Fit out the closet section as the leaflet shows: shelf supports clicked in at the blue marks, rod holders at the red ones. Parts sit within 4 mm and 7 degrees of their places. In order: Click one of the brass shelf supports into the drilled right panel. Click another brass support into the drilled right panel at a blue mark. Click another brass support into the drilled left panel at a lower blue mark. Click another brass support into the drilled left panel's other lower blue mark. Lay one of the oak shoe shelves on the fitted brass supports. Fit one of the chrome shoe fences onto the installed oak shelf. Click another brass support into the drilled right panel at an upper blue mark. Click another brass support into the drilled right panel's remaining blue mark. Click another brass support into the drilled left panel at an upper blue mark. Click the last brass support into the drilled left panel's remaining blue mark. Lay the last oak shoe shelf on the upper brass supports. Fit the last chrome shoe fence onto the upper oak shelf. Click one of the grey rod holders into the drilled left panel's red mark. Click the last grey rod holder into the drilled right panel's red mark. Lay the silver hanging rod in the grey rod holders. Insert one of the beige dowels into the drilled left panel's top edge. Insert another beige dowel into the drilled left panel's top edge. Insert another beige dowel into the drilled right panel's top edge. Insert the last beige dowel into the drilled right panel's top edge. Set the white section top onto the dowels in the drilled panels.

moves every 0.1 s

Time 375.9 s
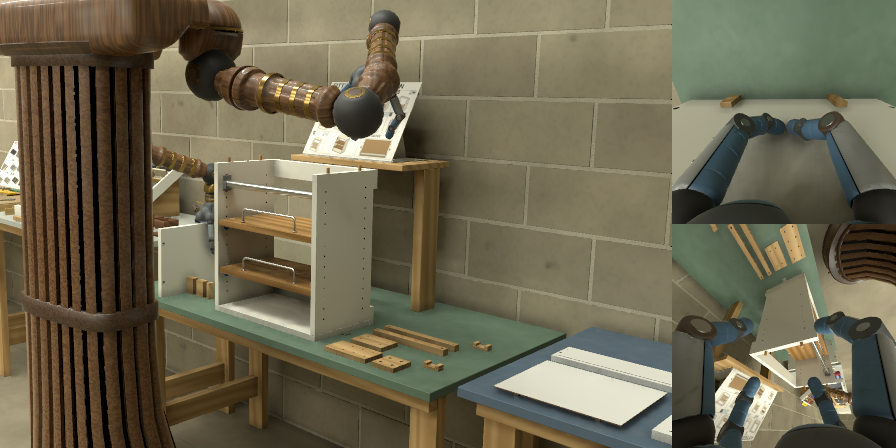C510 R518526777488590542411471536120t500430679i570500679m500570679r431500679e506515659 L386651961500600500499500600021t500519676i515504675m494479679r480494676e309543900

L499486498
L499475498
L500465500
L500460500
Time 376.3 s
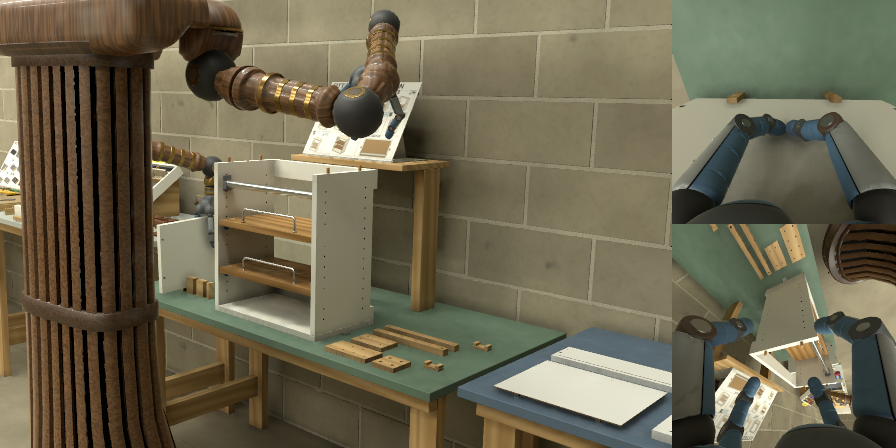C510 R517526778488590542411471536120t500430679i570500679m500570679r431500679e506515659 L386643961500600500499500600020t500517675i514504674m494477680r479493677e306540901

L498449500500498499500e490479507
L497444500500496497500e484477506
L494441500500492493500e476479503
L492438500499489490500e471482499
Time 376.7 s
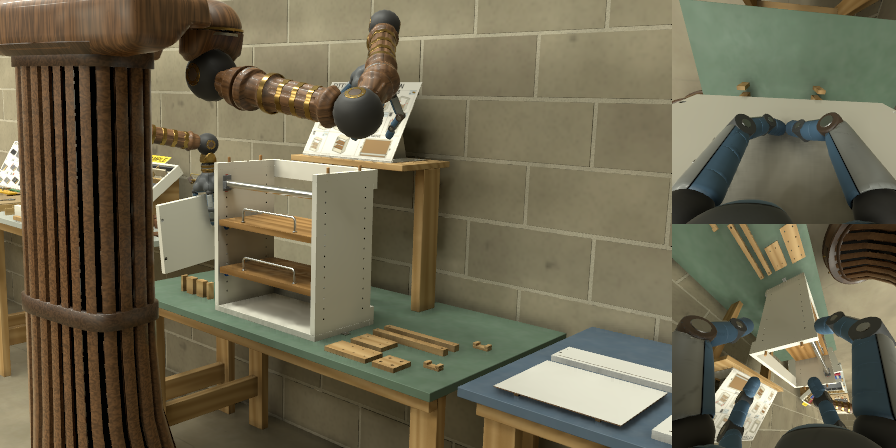C510 R518526778488590542411471536120t500430679i570500679m500570679r431500679e506515659 L385620961507600501490500599020t500516675i514504674m494477680r479492677e296532903

L490435502499487489500e469483496
L490435501499486488500e469485494
L490435500499487488500e471486493
L490435499499487488500e473488492
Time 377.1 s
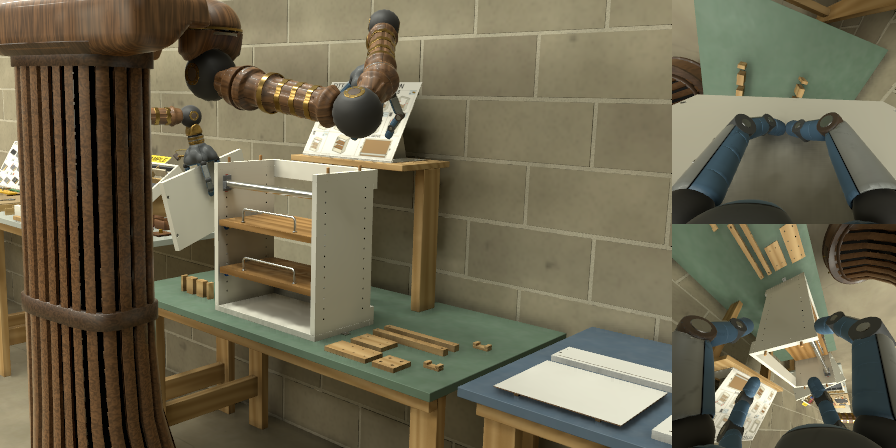C510 R517526778488590542411471536120t500430679i570500679m500570679r431500679e506515659 L381597962522598503473503596020t500516675i514504674m494477680r479492677e280525900

L490436499499487488500e475488492
L489436498499487488500e476488491
L489436498499488488500e478488491
L489436497499489488500e481488492
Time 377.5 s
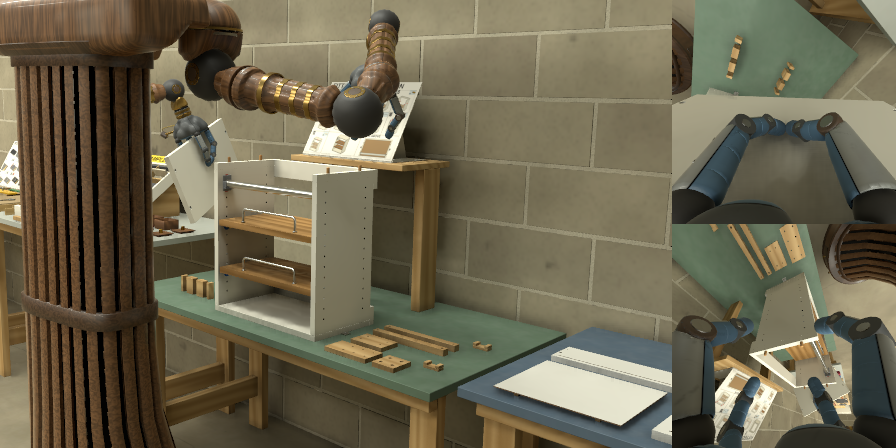C510 R517526778488590542411471536120t500430679i570500679m500570679r431500679e506515660 L377567962539592509453511588020t500516675i514504674m494477680r480492677e268520895

L489436497499489488500e483490492
L490436496499489488500e482488491
L490437495499490488500e484487492
L490437495499490488500e487489493
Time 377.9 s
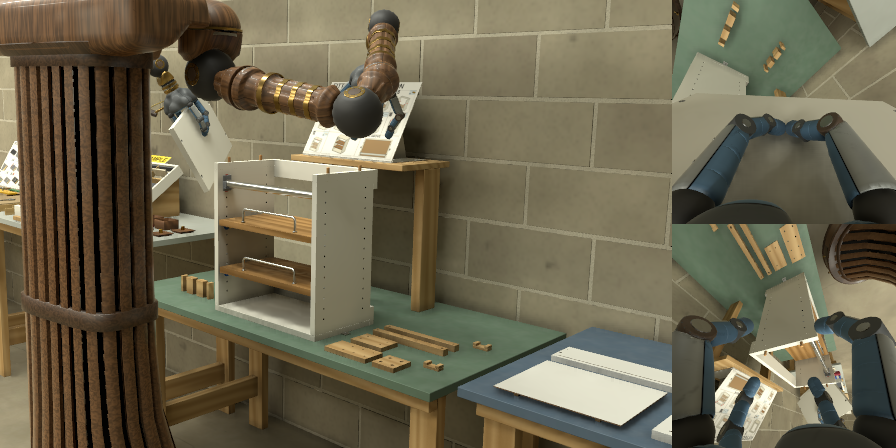C510 R517526778488590542411471536120t500430679i570500679m500570679r431500679e506515660 L373540961552584516442521579020t500516675i514504674m494477680r480492677e259515890

L492437493499489488500e488490493
L497439488499488487500e487491492
L505444483500486486500e488493492
L515451476500485485500e491498493
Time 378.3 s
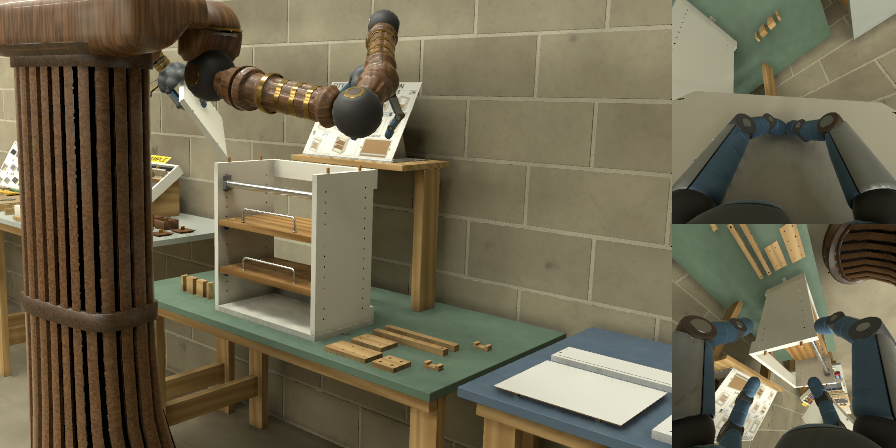C510 R517526778488590542411471536120t500430679i570500679m500570679r431500679e506515660 L373518958561575525433532567019t500517675i514505674m495477680r480492677e253510886

L527463469501485485500e496503496
L536478464502485487500e502506501
L543493461502486489500e510509507
L546503461501488490500e517512512
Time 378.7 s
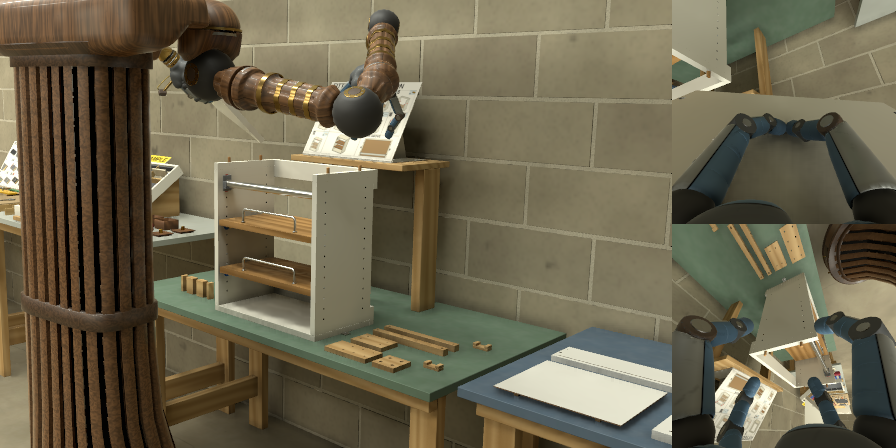C510 R517526778488590542411471536120t500430679i570500679m500570679r431500679e506515660 L391509942566562543426545549019t500517675i514505674m495478680r480492677e253512887

L546510462501490491500e527515517
L545514463502490492500e533519520
L544516463503491493500e542521522
L543515462503492493500e547521522
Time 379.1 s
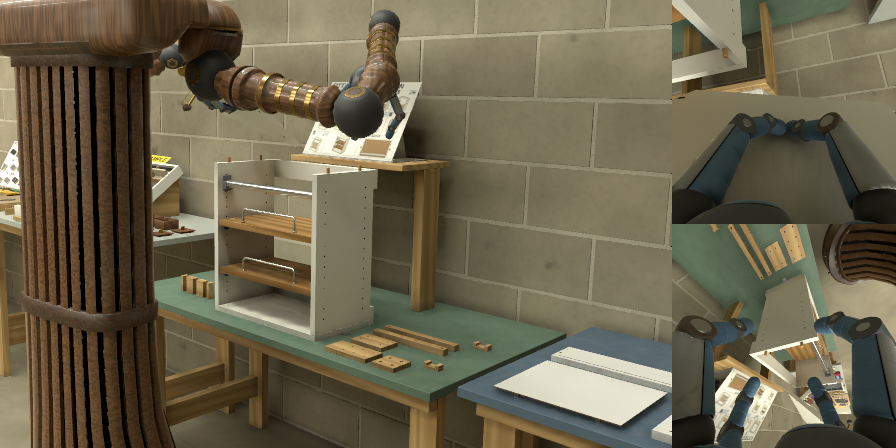C510 R518526778488590542411471536120t500430679i570500679m500570679r431500679e506515660 L410516928565554553424551540019t500517675i514505674m495478680r480492677e268519895

L542516461503492492500e552524520
L542516460503493492500e558526517
L541516459504494492500e561527513
L540515459505494492500e564528509
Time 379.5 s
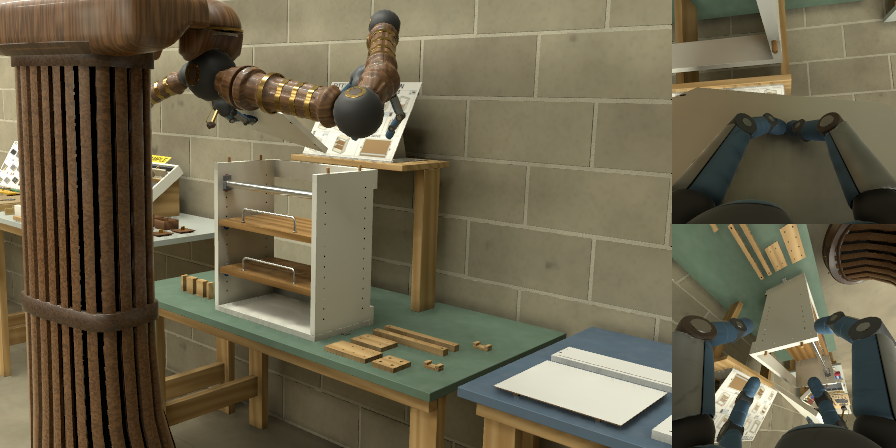C510 R518526778488590542411471536120t500430679i570500679m500570679r431500679e506515660 L431525909564543564427559533019t500517675i514505675m495478680r480492677e293530903

L538516457507495491500e562528504
L536516456508497490500e558527498
L533515454509498490500e554526495
L531515452510499489500e552526490
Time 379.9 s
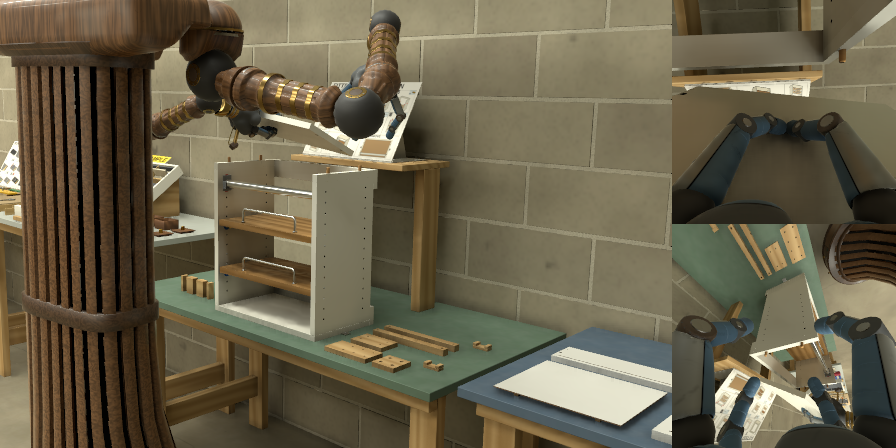C510 R518526777488590542411471536120t500430679i570500679m500570679r431500679e506515660 L448533890565526571434565537019t500517675i514506674m495478680r480492677e320542902

L527514449510501488500e547524487
L522514448510501488500e544522485
L516512449510501488500e540520483
L511511452510501489500
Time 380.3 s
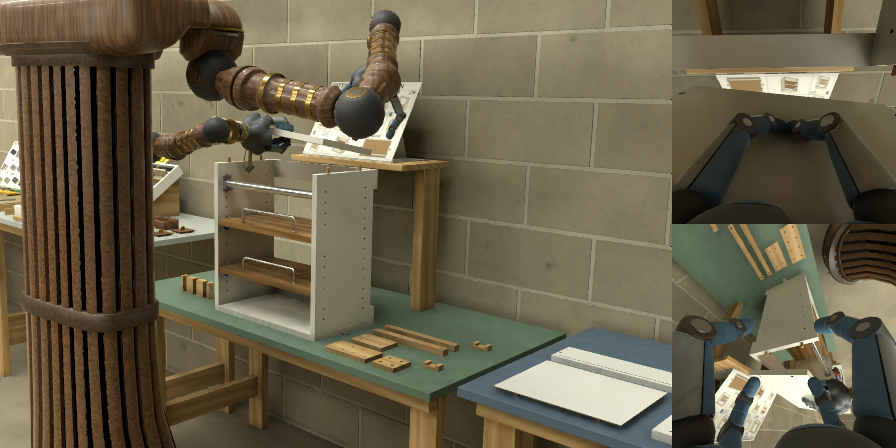C510 R518526777488590542411471536120t500430679i570500679m500570679r431500679e506515660 L458540867569505572446570547019t500517675i514506674m495478680r480492677e341552895

L504507462508501491500e521523481
L500503474505501494500e507526482
L498499487503501496500e498521486
Le495513492
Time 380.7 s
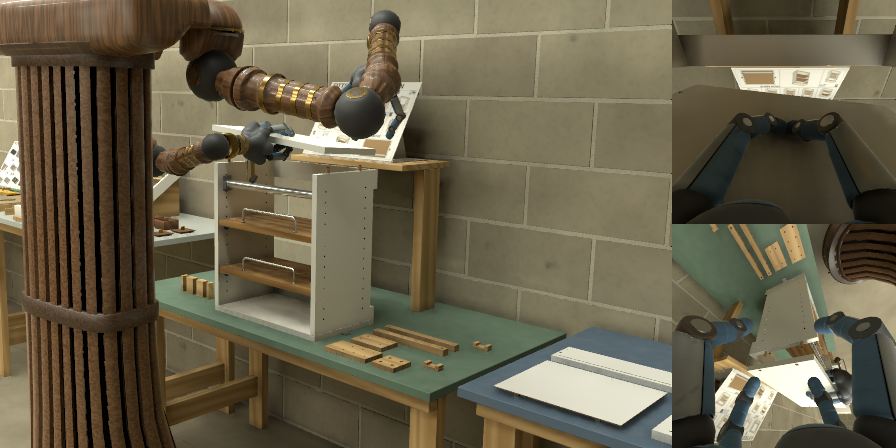C510 R518526777488590542411471536120t500430679i570500679m500570679r431500679e506515660 L460542857570496572451570551019t500517675i514506674m496478680r481491676e346563887

L498496501
hold
hold
hold
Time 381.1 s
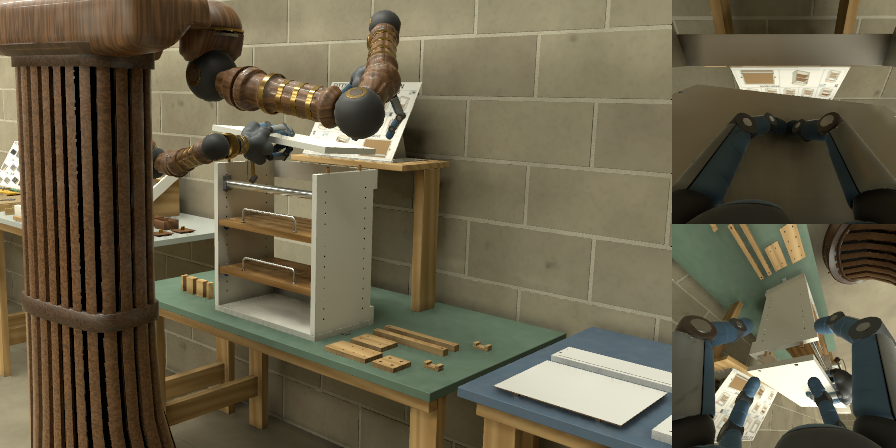C510 R518526777488590542411471536120t500430679i570500679m500570679r431500679e506515660 L460542857570496572451570552019t500517675i514506674m496478680r481492676e345564886

hold
L497496499502500498500
L497497499
L498498500
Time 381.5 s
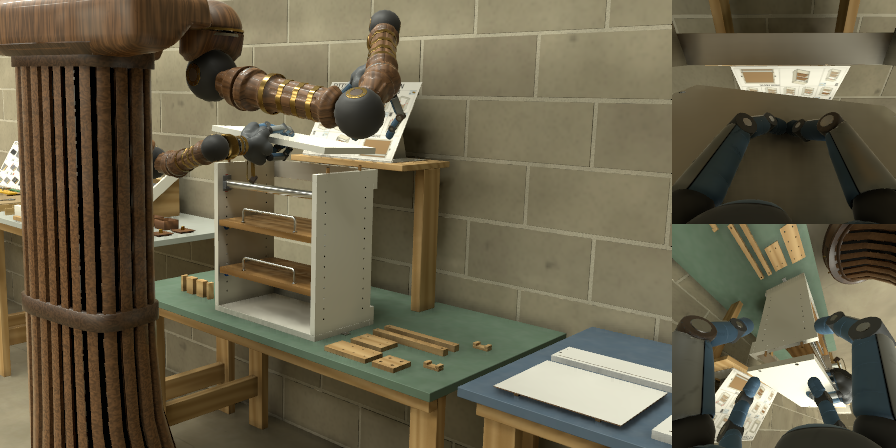C510 R518526777488590542411471536120t500430679i570500679m500570679r431500679e506515660 L459542857570495571452570552019t500517675i514506674m496478680r481491676e345564886

L498499500500501498500
L498501500
L497504500500501498500
L497506500500502497500
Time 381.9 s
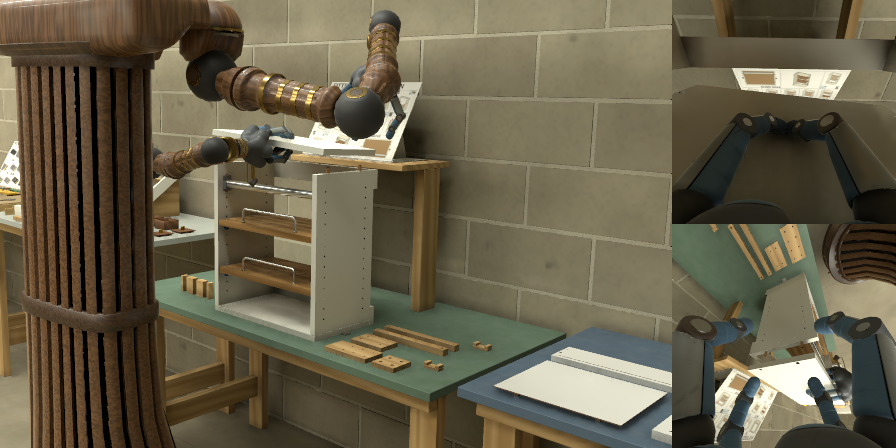C510 R518526777488590542411471536120t500430679i570500679m500570679r431500679e506515660 L459545857571495570454572552019t500517675i514506674m496478680r481491676e343565886

L497507500500503497500
L497508500499503497500
L497509500499503497500
L497508500499502497500
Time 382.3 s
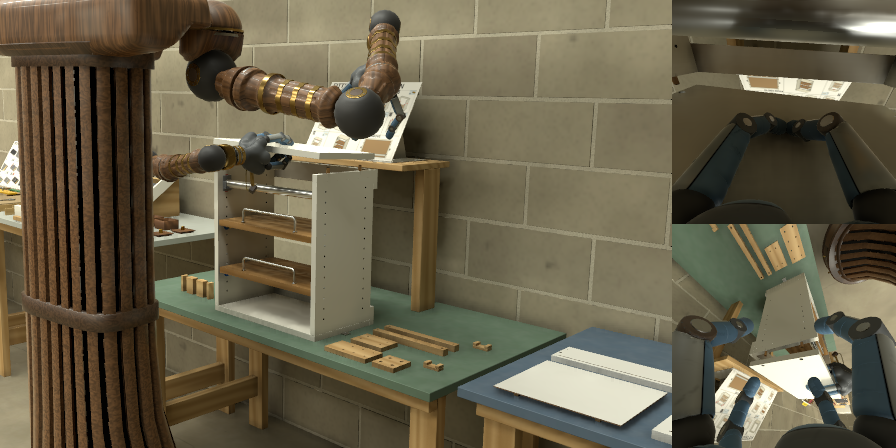C510 R518526777488590542411471536120t500430679i570500679m500570679r431500679e506515660 L459550857574494567459575552019t500517675i514506674m496478680r481492676e338565886

L498506500499502497500
L498504500
L498502500500501498500
L498500500
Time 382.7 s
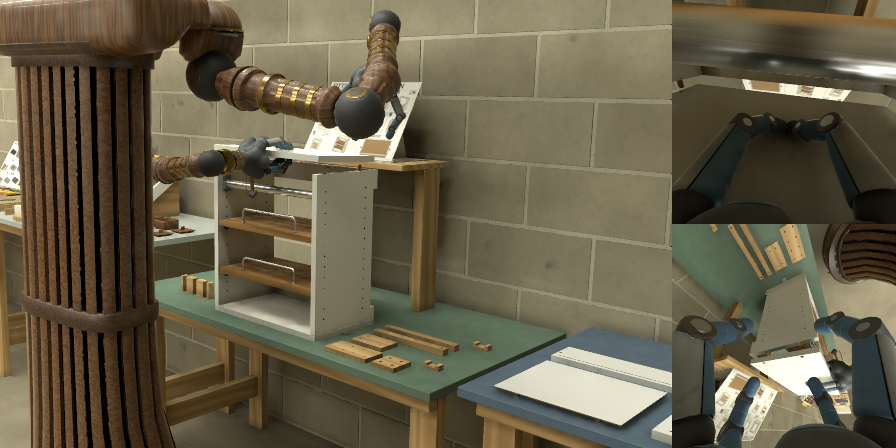C510 R518526777488590542411471536120t500430679i570500679m500570679r431500679e506515660 L459553858575494566461576551019t500517675i514506674m496478680r481491676e335566886

Lm505511496
Lm505510496
hold
Lm505510497
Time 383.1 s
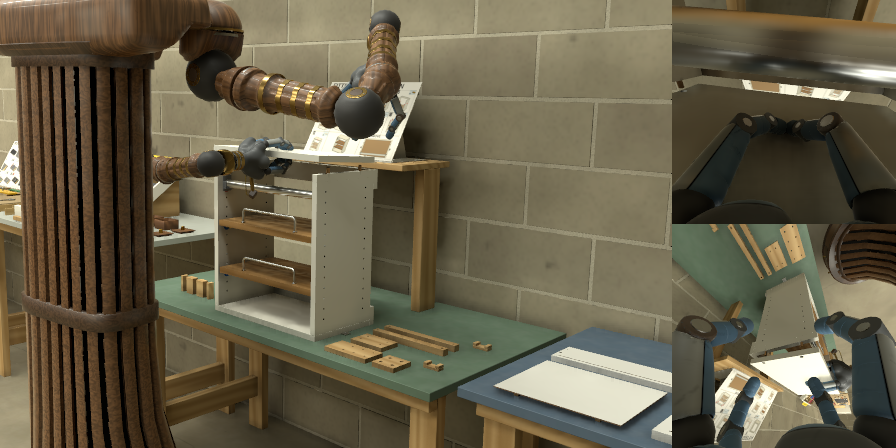C510 R518526777488590542411471536120t500430679i570500679m500570679r431500679e506515660 L459554858575494566461576551019t500517675i514506674m496478680r481491676e335566886

hold
hold
L497496500501500498500
hold
hold
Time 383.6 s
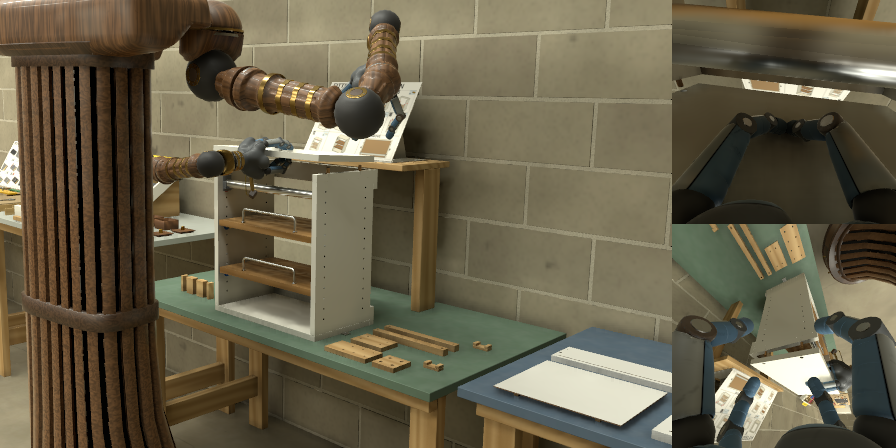C510 R518526777488590542411471536120t500430679i570500679m500570679r431500679e506515660 L459553858575493566462577551019t500517675i514507674m496479681r481492676e335566886

hold
L498498499
L498499499501501498500
L498501500501502498500
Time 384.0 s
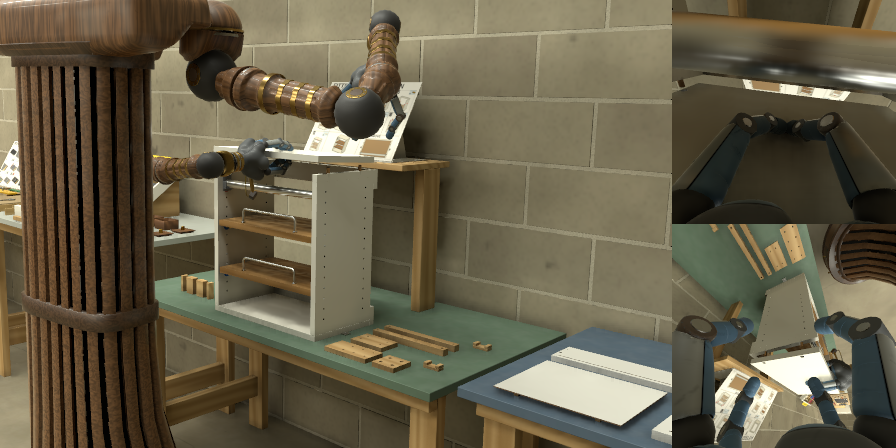C510 R518526777488590542411471536120t500430679i570500679m500570679r431500679e506515660 L459554858575493565463577552019t500517675i514507674m496479681r481492676e334566886

L497502500
L497502500
L498502500502500498500
L499502499
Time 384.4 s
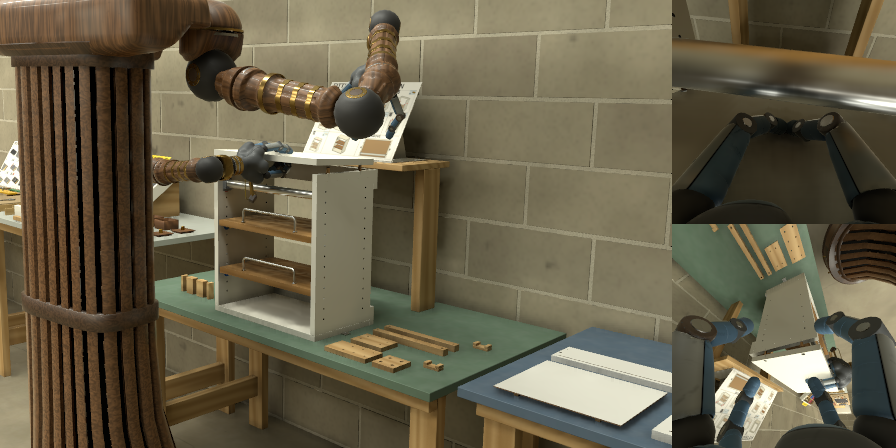C510 R518526777488590542411471536120t500430679i570500679m500570679r431500679e506515660 L459556858576492565463577553019t500517675i514507674m496479681r481492676e333566887

L499502499502500499500e503498501
L498502499502500501500e503497502
L498501500501500503500e502497502
L497501500501500505500e502497502
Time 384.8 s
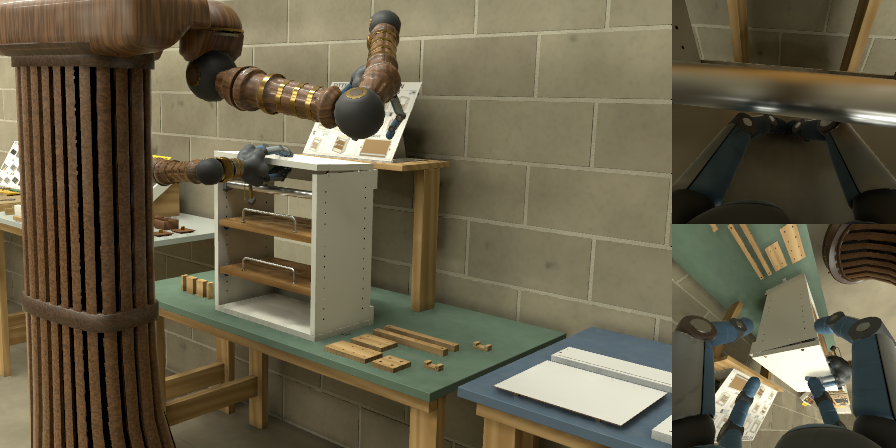C510 R518526777488590542411471536120t500430679i570500679m500570679r431500679e506515660 L459559858576494565460575553019t500517675i514506674m495479681r481492676e333566887

L497500499501500506500
L498501499500499507500
L498501499499499506500
L498502499500500504500
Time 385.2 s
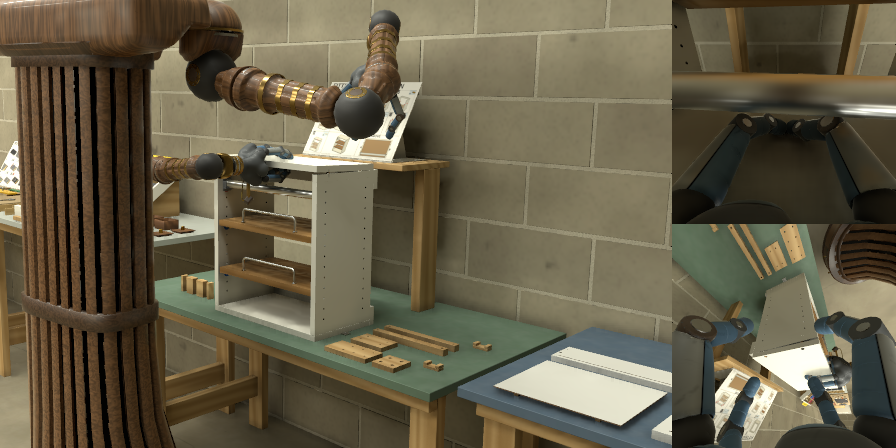C510 R518526777488590542411471536120t500430679i570500679m500570679r431500679e506515660 L459561858576501565454572552019t500517675i513505674m494479681r481492676e334565887

hold
L498498500500500502500
hold
hold
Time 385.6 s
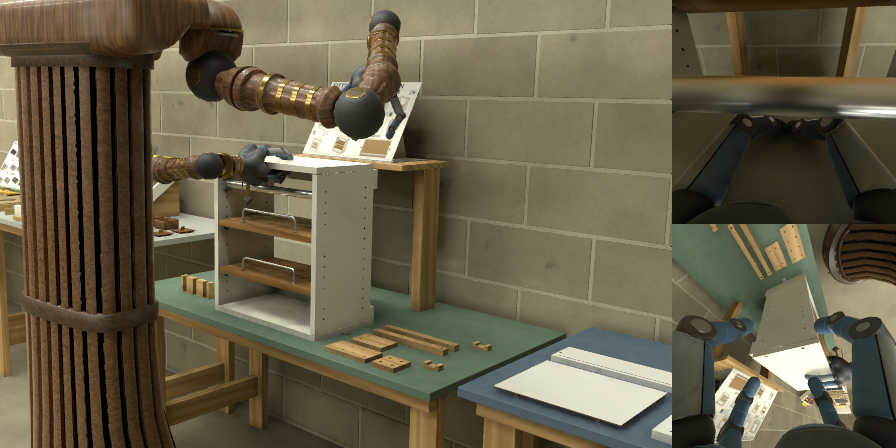C510 R518526777488590542411471536120t500430679i570500679m500570679r431500679e506515660 L459561858576502565453571552019t500518676i513505674m493479681r481492676e334565887

hold
L498500499t500490494i487496492m504506498r518508490
Lt500498499i498499499m501501500r503502499
L498498499500500502500t500501500i501500500m500499500r499500500
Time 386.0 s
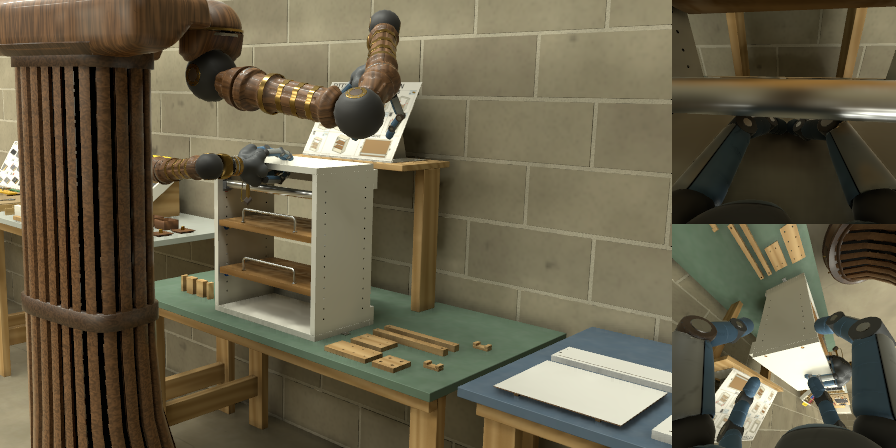C510 R518526777488590542411471536120t500430679i570500679m500570679r431500679e506515660 L459562857576503565453571552021t500519676i514506675m492478682r480492677e334566887

Lt500501500i502499500m501498500r499500500
L498498500499500502500t500501500i502499500m501497500r499500500
L497498500t500501499i502498500m501497500r498501500
L497498500499500502500t500508500i511497502m503491499r491503501
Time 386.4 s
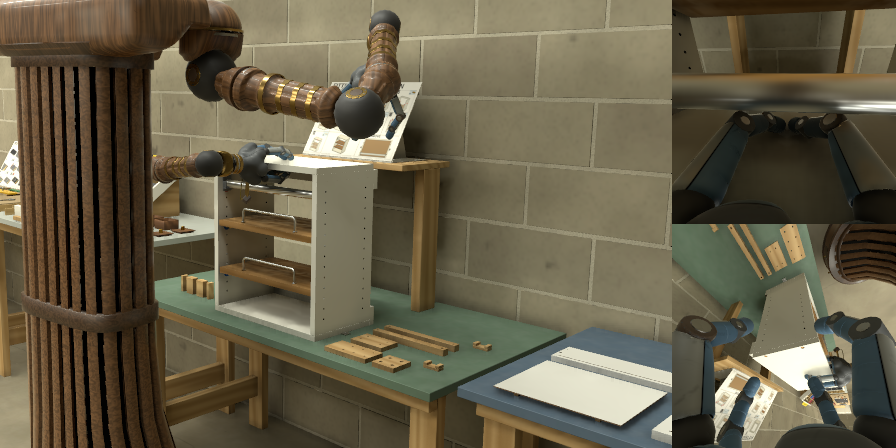C510 R518526777488590542411471536120t500430679i570500679m500570679r431500679e506515660 L458561857576505565451570551028t500523677i517506675m493475681r478492677e334566887

L498498500499500502500t500517500i521495502m504485498r485505501
L498498499499500502500t500520501i523494502m505488498r488506501
L497498498498500502500t500510502i512497502r492504501
L491498492t500500502m502498500r497503501e501499500
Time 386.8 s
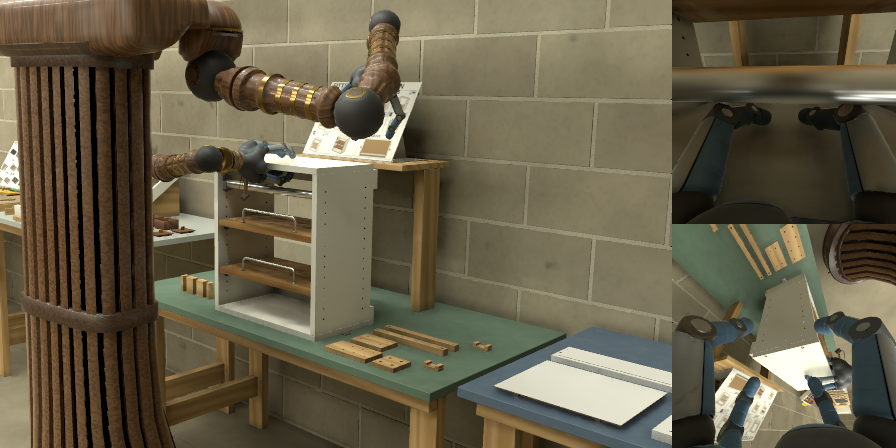C510 R518526777488590542411471536120t500430679i570500679m500570679r431500679e506515660 L458561857575509565449570550059t500541678i538500678m499463679r464499678e334565887

L484498485t500496501i499500501m501500500
L479499480500500501500m501500500r499501501
L477499477
L477499477e499513489
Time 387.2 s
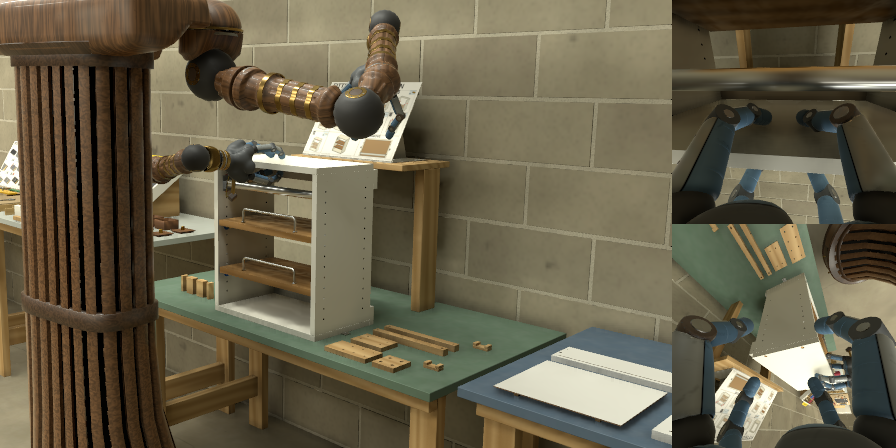C510 R518526777488590542411471536120t500430679i570500679m500570679r431500679e506515660 L449560848576510565448570550055t500537679i537500678m500463679r463500679e334567885

L477500478e491524480
L480499480e485529475
L484499484e486524477
L490499491e492513487
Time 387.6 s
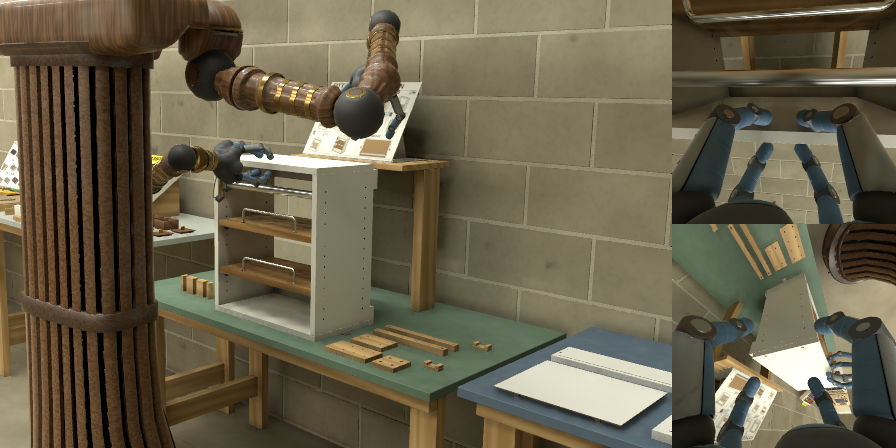C510 R518526777488590542411471536120t500430679i570500679m500570679r431500679e506515660 L441560840576511565448569550055t500537679i537500678m500463679r463500679e329578876

Le498505495
hold
hold
hold
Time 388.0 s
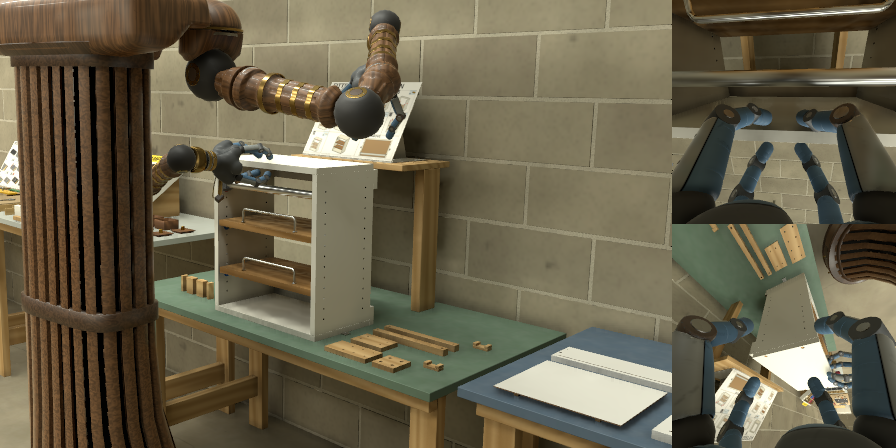C510 R518526777488590542411471536120t500430679i570500679m500570679r431500679e506515660 L441560840575510565448570550055t500537679i537500678m500463679r463500679e328579875

hold
B496500500
B486500500
B471500500
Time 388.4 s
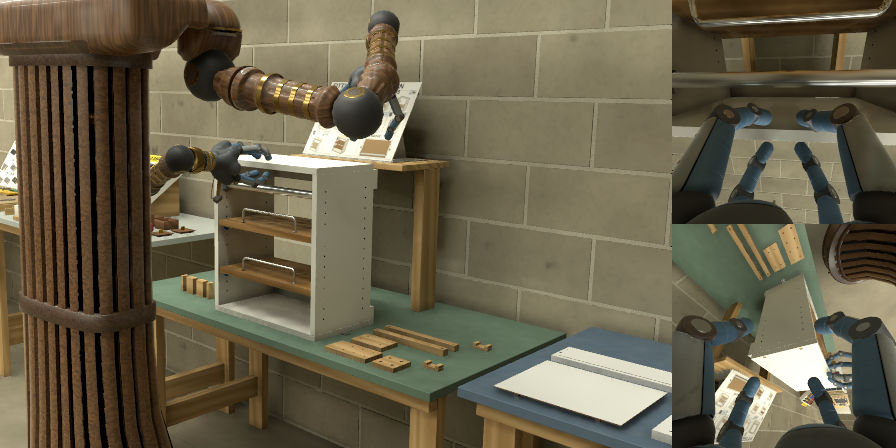C510 R516527775488590542411471536120t500430679i570500679m500570679r431500679e505515658 L439561838575511565448570549055t500537679i537500678m500463679r463500679e326579873

B458500500
B449500500
B444500499
B445500499
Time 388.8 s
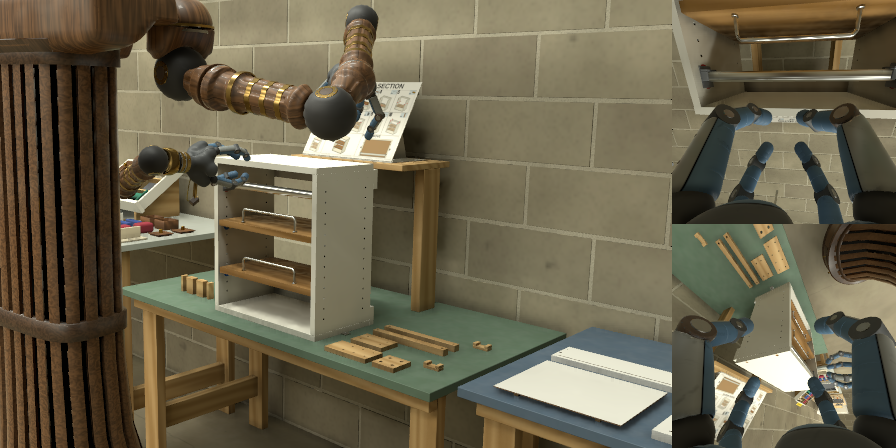C510 R500526754488590542411471536120t500430679i570500679m500570679r431500679e491515640 L424560817576510565448570550055t500537679i537500678m500463679r463500679e314579855

B451500500
B461500500
B475500500
B490500500
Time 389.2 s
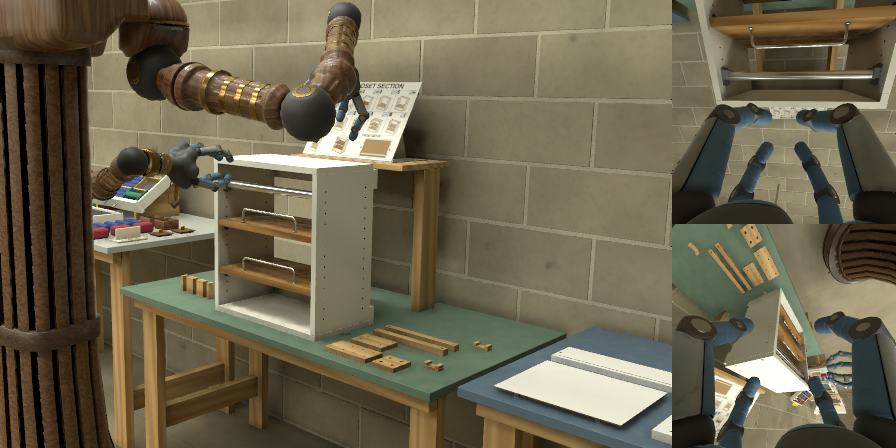C510 R491526742488590543411471536120t500430679i570500679m500570679r431500679e481515627 L415560805575510565448569550055t500537679i537500678m500463679r463500679e302579842

hold
hold
hold
hold
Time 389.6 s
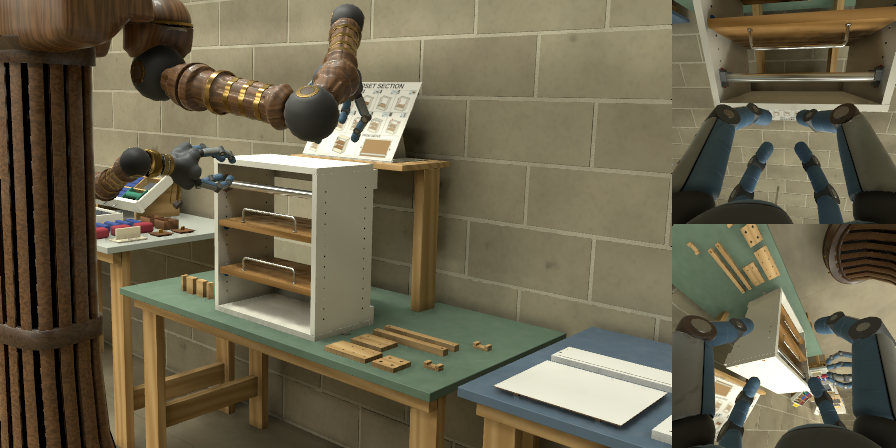C510 R493527745488590542411471536120t500430679i570500679m500570679r431500679e481515627 L416561807575510565448570549055t500537679i537500678m500463679r463500679e302579842

hold
hold
hold
hold
